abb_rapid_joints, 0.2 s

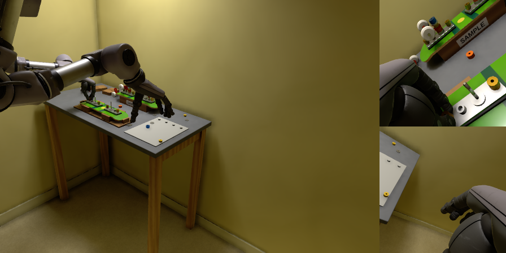R joints -36 30 139 9 -65 24, 307 -329 1006, 0 0 -100, 100 0 0, 96, tips 15 -12 123, 26 105 124, 5 106 125, -16 106 122, -40 102 103. L joints -22 11 103 -3 -45 22, 353 354 845, 1 1 -100, -97 -23 -1, 3, tips 17 -37 124, 21 -56 126, 5 -54 125, -12 -43 56, -28 -40 51. Torso joints 764. Base. Camera -116 -1002 1348, 61 67 -43, 77 -64 8
T_ROB_R: MoveAbsJ [-35.7,29.6,139.1,9.4,-64.6,24.4], vmax, fine, tool0;
T_ROB_R: g_MoveTo 96.0;
T_ROB_R: Set_thumb [15.0,-12.0,123.1];
T_ROB_R: Set_index [25.9,105.4,124.4];
T_ROB_R: Set_middle [5.0,106.3,125.3];
T_ROB_R: Set_ring [-16.1,106.2,121.7];
T_ROB_R: Set_little [-39.7,102.0,103.2];
T_ROB_L: MoveAbsJ [-22.2,11.4,103.3,-3.0,-45.4,22.1], vmax, fine, tool0;
T_ROB_L: g_MoveTo 3.1;
T_ROB_L: Set_thumb [17.1,-37.1,123.8];
T_ROB_L: Set_index [21.2,-56.3,126.3];
T_ROB_L: Set_middle [5.0,-54.2,124.7];
T_ROB_L: Set_ring [-11.8,-42.9,56.2];
T_ROB_L: Set_little [-27.7,-40.0,50.8];
Set_torso [763.8];
Set_base [0.0,0.0,0.0];

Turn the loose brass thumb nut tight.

T_ROB_R: MoveAbsJ [-35.8,29.8,139.2,9.4,-64.6,24.6], vmax, fine, tool0;
T_ROB_L: MoveAbsJ [-22.2,13.0,103.6,2.1,-45.2,16.2], vmax, fine, tool0;
T_ROB_L: g_MoveTo 0.0;
T_ROB_L: Set_thumb [14.8,-70.2,106.8];
T_ROB_L: Set_index [19.2,-33.6,115.9];
T_ROB_L: Set_middle [5.0,-41.0,117.4];
T_ROB_L: Set_ring [-11.6,-42.4,56.3];
T_ROB_L: Set_little [-27.3,-39.3,51.4];
Set_base [0.1,0.0,0.0];
